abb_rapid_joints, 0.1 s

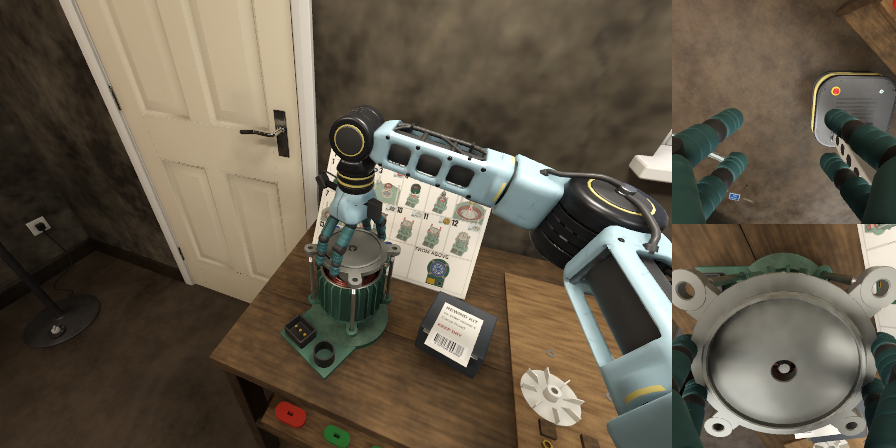R joints 96 39 -84 86 94 -100 110, 527 -186 205, 0 0 -100, 45 -89 0, 112, tips 18 -67 130, 19 67 130, -19 68 130, -19 -67 130. L joints 127 102 -99 128 -78 115 -60, 303 400 241, 0 0 -100, 0 -100 0, 56, tips 19 36 131, 19 -36 131, -19 -37 131, -19 36 131. Torso joints 619. Base. Head -18 37. Camera 137 -26 574, 76 -25 -60, -31 -95 0
T_ROB_R: MoveAbsJ [95.7,39.1,-84.1,85.7,93.7,-99.6,110.1], vmax, fine, tool0;
T_ROB_R: g_MoveTo 111.7;
T_ROB_R: Set_thumb [18.4,-66.8,129.8];
T_ROB_R: Set_index [18.6,67.3,130.2];
T_ROB_R: Set_middle [-18.6,67.5,130.0];
T_ROB_R: Set_ring [-18.6,-67.3,130.1];
T_ROB_L: MoveAbsJ [126.8,102.0,-99.1,128.2,-78.4,115.2,-60.4], vmax, fine, tool0;
T_ROB_L: g_MoveTo 56.3;
T_ROB_L: Set_thumb [18.8,36.0,131.0];
T_ROB_L: Set_index [18.6,-36.4,130.9];
T_ROB_L: Set_middle [-18.6,-36.5,130.9];
T_ROB_L: Set_ring [-18.6,36.3,131.0];
Set_torso [618.9];
Set_base [0.0,0.0,0.0];
Set_head [-17.9,36.6];

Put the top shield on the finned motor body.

T_ROB_R: MoveAbsJ [94.0,39.5,-84.7,86.5,92.6,-97.9,110.6], vmax, fine, tool0;
T_ROB_R: g_MoveTo 102.9;
T_ROB_R: Set_thumb [17.3,-45.7,134.8];
T_ROB_R: Set_index [19.6,29.3,136.2];
T_ROB_R: Set_middle [-17.6,28.6,136.0];
T_ROB_R: Set_ring [-17.6,-27.3,136.1];
T_ROB_L: MoveAbsJ [126.8,102.1,-99.1,128.3,-78.4,115.2,-60.4], vmax, fine, tool0;
T_ROB_L: g_MoveTo 56.2;
T_ROB_L: Set_thumb [18.8,36.2,131.0];
T_ROB_L: Set_index [18.6,-36.6,130.9];
T_ROB_L: Set_middle [-18.6,-36.7,130.9];
T_ROB_L: Set_ring [-18.6,36.1,131.0];
Set_base [0.0,-0.1,0.0];
Set_head [-18.1,36.6];
